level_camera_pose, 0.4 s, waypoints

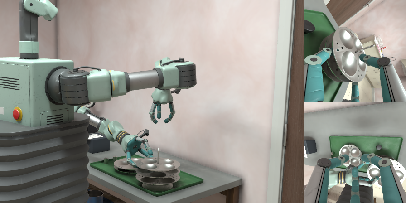R 43 347 1759, -5 96 29, 18 29 -94, 36, tips 0 -26 147, 23 13 146, -22 13 147. L -4 482 1623, 67 30 -68, 21 -95 -21, 71, tips 0 21 146, 47 -27 146, -47 -28 146. Base. Camera 594, 0 15 99, 100 -2 0
R511587690495596529518529406036t500500500i500500500m500500500 L499621656567530432521405479071t500500500i500500500m500500500 B500500500

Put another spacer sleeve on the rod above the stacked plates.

R509588690495596529518529406036m499500500 L493621662567530432522405479071t500502501
